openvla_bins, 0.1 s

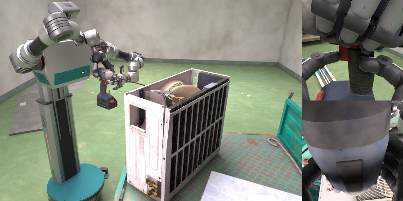R -273 -147 1434, 28 94 20, 64 -34 69, 56, tips 0 -39 145, 23 31 147, 0 35 147, -23 33 147. L -271 -112 1461, -64 21 -73, -76 -26 59, 24, tips 0 17 124, 23 -78 145, 0 -24 136, -23 -78 145. Base. Camera 1583, 1 -92 -39

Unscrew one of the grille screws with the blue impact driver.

128 128 128 128 128 128 85 128 128 128 128 128 128 128 128 128 128 128 128 129 128 128 128 128 128 7 128 126 129 128 128 128 128 130 128 128 128 128 128 128 128
